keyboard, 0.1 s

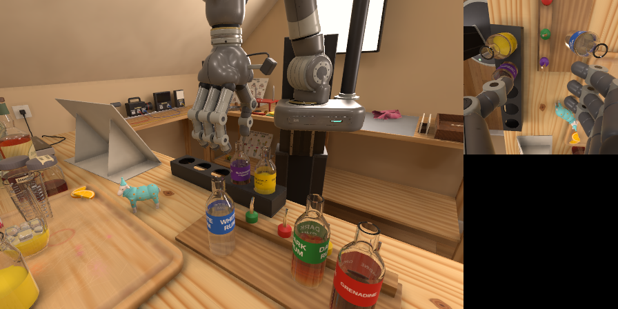R -8 144 483, 0 100 0, -62 0 -79, 82, tips 0 -54 176, 30 52 178, 0 51 178, -30 51 178. Base. Camera 373, -1 37 93, 100 3 0

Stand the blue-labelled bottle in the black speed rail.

> a5 f4 s21 q1
